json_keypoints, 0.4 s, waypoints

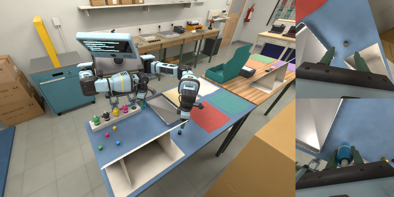R 386 111 108, 0 0 -100, 86 -50 0, 39. L 629 298 107, 0 0 -100, 87 -49 0, 60. Base. Camera 1089 -61 740, -75 22 -63, 29 96 -1
{"right": {"points": [386.0, 111.1, 227.5, 360.5, 125.7, 107.5, 411.6, 95.8, 107.6]}, "left": {"points": [628.8, 298.3, 227.4, 664.3, 278.9, 107.5, 594.1, 317.9, 107.3]}, "base": [0.0, 0.0, 0.000]}

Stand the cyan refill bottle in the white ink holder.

{"right": {"points": [349.7, 80.6, 224.9, 325.3, 94.5, 105.2, 371.4, 67.6, 104.6]}, "left": {"points": [628.5, 298.0, 228.3, 664.1, 278.6, 108.4, 593.9, 317.6, 108.2]}, "base": [-0.4, 0.7, 0.000]}
